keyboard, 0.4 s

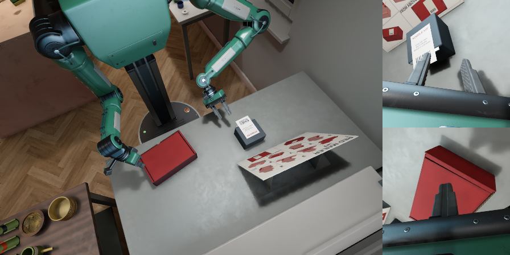R -325 898 257, 32 94 -13, -87 34 35, 0. L 79 926 523, 50 58 -64, -78 63 -3, 50. Base. Camera 1049, -9 89 44, 99 10 0

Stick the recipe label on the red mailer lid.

L> d41 f10 w23 i3 e16 l20
